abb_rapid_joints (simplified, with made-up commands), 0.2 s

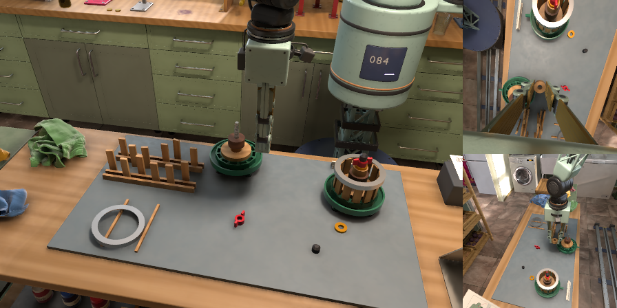R joints 29 44 114 2 22 59, 648 -335 164, 1 1 -100, 100 0 1, 31. Torso joints 149. Camera 1368 -293 687, -77 -12 -62, -17 99 1
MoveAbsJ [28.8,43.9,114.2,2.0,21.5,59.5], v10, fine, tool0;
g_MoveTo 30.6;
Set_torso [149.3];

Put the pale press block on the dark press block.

MoveAbsJ [32.5,42.2,115.5,-0.1,22.5,57.7], v300, fine, tool0;
g_MoveTo 21.2;
